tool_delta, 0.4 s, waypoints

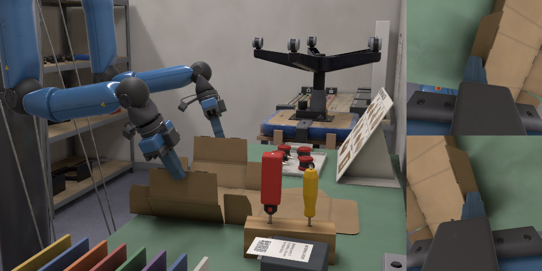R -62 341 1115, 44 89 15, -38 33 -86, 0. L 53 341 1505, 28 89 -35, -14 -33 -93, 0. Base. Camera 486, 0 22 98, 100 0 0

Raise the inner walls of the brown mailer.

R482422516495501498501 L482578516504501502500 B500500500
